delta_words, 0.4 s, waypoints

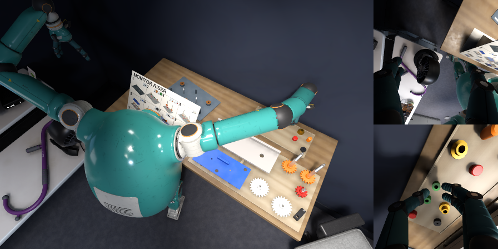R 518 974 643, -1 100 1, -2 1 -100, 24, tips 0 -21 146, 12 19 147, -12 20 147. L -555 660 815, 0 100 -1, 97 -1 -25, 126, tips 0 75 145, 12 -74 147, -12 -74 147. Base. Camera 1876, -2 84 54, 100 3 0

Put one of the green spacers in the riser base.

R left 3 down 35 tipaway 0 open 1t500500500i500500500m500501500 L right 0 B500500500
